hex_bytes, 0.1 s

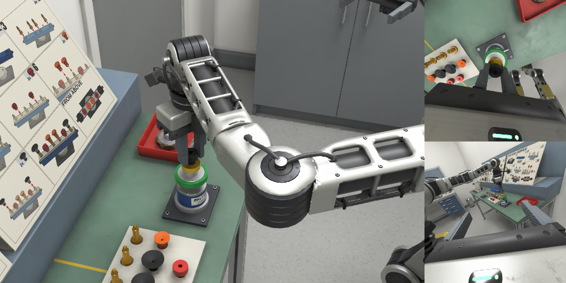R 341 546 1091, -70 7 -71, -70 6 71, 110. L -32 675 762, 0 100 0, 79 0 61, 26. Base. Camera 807, 1 65 76, 100 -1 0

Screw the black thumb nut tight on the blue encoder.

80080080080080080000080180180080F7EE80EFFF800800800
